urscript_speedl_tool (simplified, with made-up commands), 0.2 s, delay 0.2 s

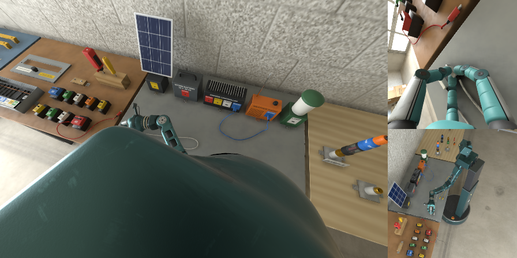R -355 701 338, -73 68 7, 68 73 -6, 6, tips 0 -10 150, 10 6 151, -11 6 151. Base. Head 41 64. Camera 720, 0 90 44, 100 0 0

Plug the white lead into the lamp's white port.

speedl(in_tool([-0.002, -0.038, -0.036, 0.00, 0.00, 0.00]), a=5)
rq_move(255)
set_thumb([0.000, 0.000, 0.000])
set_index([0.000, 0.000, 0.000])
set_middle([0.000, 0.000, 0.000])
set_base([0.000, 0.000, 0.00])
set_head([0.00, 0.00])
